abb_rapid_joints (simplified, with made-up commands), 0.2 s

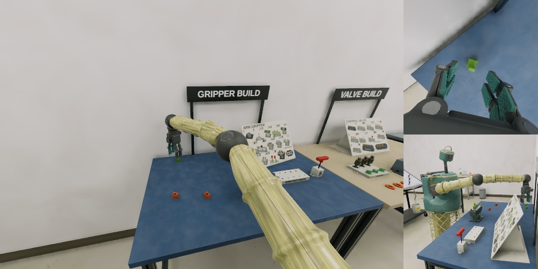R joints 104 -7 63 37 -59 -85 -98, 961 157 80, 0 0 -100, -67 -74 0, 62. Torso joints 525. Base. Camera 143 -3 560, 92 -3 -39, -3 -100 0
MoveAbsJ [104.4,-7.2,63.0,37.2,-58.7,-84.9,-98.4], v10, fine, tool0;
g_MoveTo 61.9;
Set_torso [525.3];
Set_base [0.0,0.0,0.0];

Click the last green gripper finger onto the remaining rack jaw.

MoveAbsJ [103.2,-7.7,62.4,36.3,-58.5,-84.5,-98.4], v30, fine, tool0;
g_MoveTo 31.9;
Set_base [0.0,0.1,0.0];
